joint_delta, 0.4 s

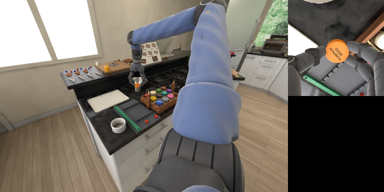R joints -10 122 -5 94 -69 30 -96, 592 -792 136, 2 1 -100, -95 -30 -2, 38, tips 0 -30 176, 15 30 178, -15 30 178. Torso joints 624. Base. Head -59 31. Camera 100 -88 542, 44 -73 -52, -86 -52 0

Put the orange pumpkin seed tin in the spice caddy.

R638541307544552526457485t500513496i500490498m500489497 T501 B500500500
